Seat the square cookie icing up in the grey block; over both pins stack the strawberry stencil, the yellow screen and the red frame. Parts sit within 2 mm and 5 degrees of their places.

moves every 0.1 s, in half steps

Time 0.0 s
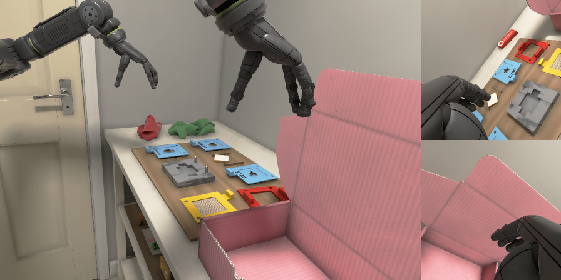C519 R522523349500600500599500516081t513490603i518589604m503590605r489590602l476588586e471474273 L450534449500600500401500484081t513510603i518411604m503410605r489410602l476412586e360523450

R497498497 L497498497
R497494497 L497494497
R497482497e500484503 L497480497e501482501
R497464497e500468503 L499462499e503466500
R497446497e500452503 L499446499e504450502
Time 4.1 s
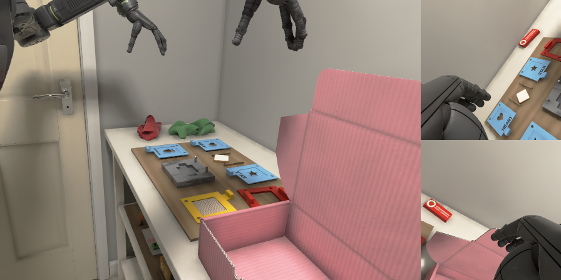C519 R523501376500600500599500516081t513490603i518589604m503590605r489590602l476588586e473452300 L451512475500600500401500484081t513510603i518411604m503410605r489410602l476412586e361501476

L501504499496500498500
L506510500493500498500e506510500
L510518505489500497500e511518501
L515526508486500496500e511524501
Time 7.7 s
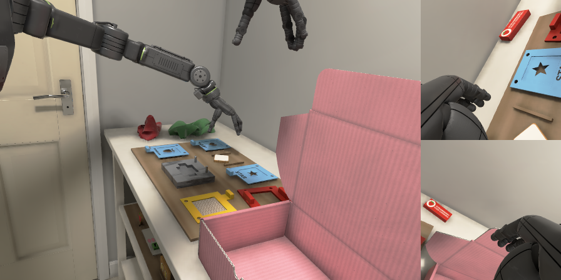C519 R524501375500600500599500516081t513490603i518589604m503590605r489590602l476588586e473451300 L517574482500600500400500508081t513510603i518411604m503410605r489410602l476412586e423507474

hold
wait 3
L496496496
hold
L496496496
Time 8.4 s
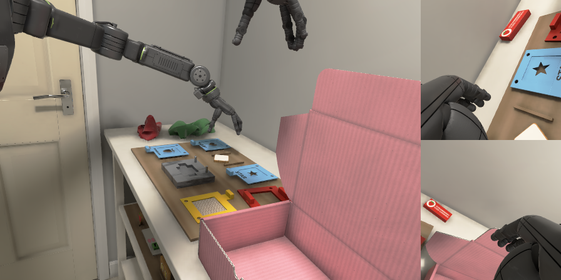C519 R523501376500600500599500516081t513490603i518589604m503590605r489590602l476588586e473451300 L516574482500600500400500508081t513510603i518411604m503410605r489410602l476412586e423507474

L496496496
hold
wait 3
Li499500500m500508500r500503501
Li497500500m500529494r500520500l501510505
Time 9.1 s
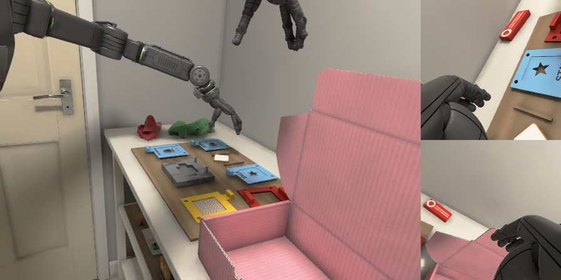C519 R523501376500600500599500516081t513490603i518589604m503590605r489590602l476588586e473451300 L516574481500600500400500508081t513510603i518411604m503412605r489411602l476412586e423507474

Li496500500m501546476r501549484l504536503
Li496500500m502541464r502550462l506553484
Lm502522468r502531458l504541461
Ll502517464
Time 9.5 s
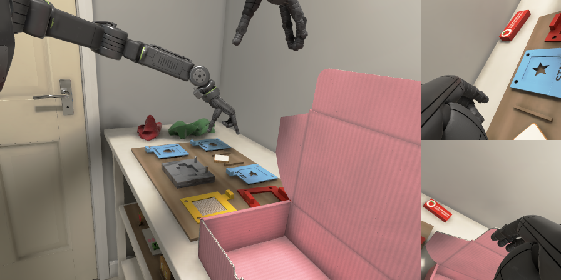C519 R523501376500600500599500516081t513490603i518589604m503590605r489590602l476588586e473451300 L516574481500600500400500508061t513510603i513412604m505462571r491466568l482467571e423507474

Lm500502494l500501480
Lm500500496r500500495l501500495
L497502497t500497501i500504501l500500497
L497514497t500491501i500505501
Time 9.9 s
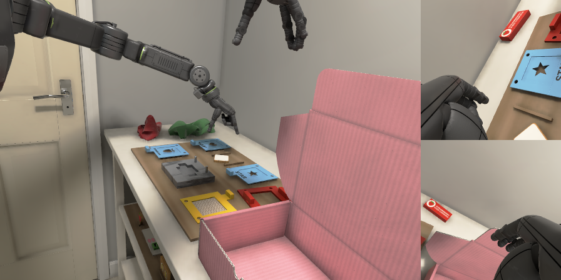C519 R523501376500600500599500516081t513490603i518589604m503590605r489590602l476588586e473451300 L516574481500600500400500508059t513510603i513414605m505463563r492467557l482468551e423507474

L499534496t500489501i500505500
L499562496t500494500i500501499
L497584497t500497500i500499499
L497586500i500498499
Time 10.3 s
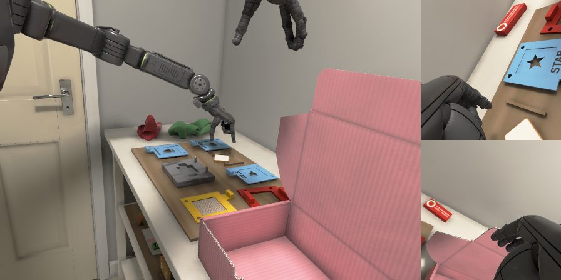C519 R523501375500600500599500516081t513490603i518589604m503590605r489590602l476588586e473451300 L516583481500600500400500508045t513500604i513422607m505463563r492467556l482468550e425512472

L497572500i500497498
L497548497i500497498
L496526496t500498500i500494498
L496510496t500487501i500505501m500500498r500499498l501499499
